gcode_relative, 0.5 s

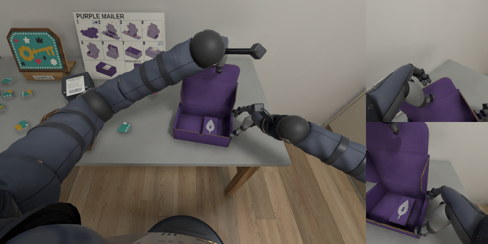R 516 -104 83, 2 54 -84, 100 -7 -2, 84, tips 16 -2 125, 24 97 126, 6 97 125, -10 40 64, -21 39 58. L 610 -15 262, 33 -14 -93, -94 0 -33, 26, tips 15 -26 124, 23 -67 126, 6 -67 125, -10 -40 66, -21 -39 59. Base. Camera 121 14 603, 57 11 -81, 19 -98 0

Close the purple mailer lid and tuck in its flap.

T1 G91 G1 X0.0 Y0.0 Z0.0 A0.0 B0.0 C0.0 S83.9
T2 G91 G1 X0.1 Y-0.5 Z-0.5 A0.0 B0.0 C0.0 S13.7
T2 M100 (thumb) -0.1 -6.6 -0.3
T2 M100 (index) 0.1 8.3 0.1
T2 M100 (middle) 0.0 6.8 0.0
